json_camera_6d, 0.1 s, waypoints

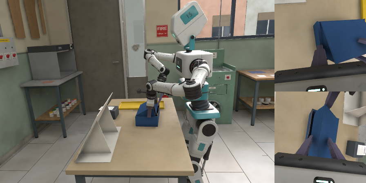R 125 86 1499, -33 94 -4, -94 -33 5, 59. L 83 169 1380, -4 80 59, 12 -58 80, 0. Base. Camera 1427, -5 -96 -27
{"right": {"position": [0.125, 0.086, 1.499], "rotation": [-0.036, -0.053, -0.998, -0.944, -0.327, 0.051], "gripper": 0.059}, "left": {"position": [0.083, 0.169, 1.380], "rotation": [-0.992, -0.106, 0.075, 0.123, -0.584, 0.802], "gripper": 0.000}, "base": [0.000, 0.000, 0.000]}

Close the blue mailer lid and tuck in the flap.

{"right": {"position": [0.122, 0.090, 1.501], "rotation": [-0.014, -0.041, -0.999, -0.920, -0.391, 0.029], "gripper": 0.061}, "left": {"position": [0.085, 0.174, 1.382], "rotation": [-0.992, -0.101, 0.076, 0.121, -0.583, 0.804], "gripper": 0.001}, "base": [0.000, 0.000, 0.000]}
